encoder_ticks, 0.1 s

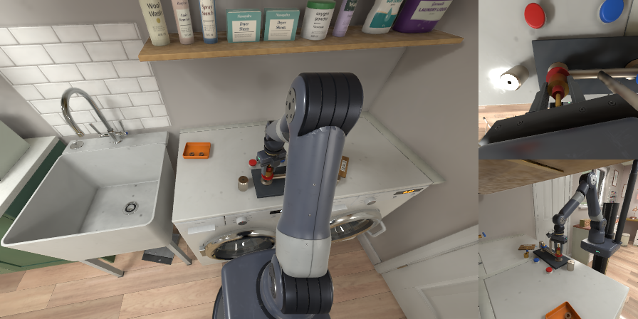R joints 9 37 94 0 49 -22, 482 -69 97, 0 0 -100, 22 -98 0, 37. Torso joints 548. Camera 18 140 722, 66 -11 -75, -17 -99 0
2156,2464,3122,2051,2606,1794,37,548

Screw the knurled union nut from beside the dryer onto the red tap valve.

2155,2465,3122,2051,2604,2114,26,548
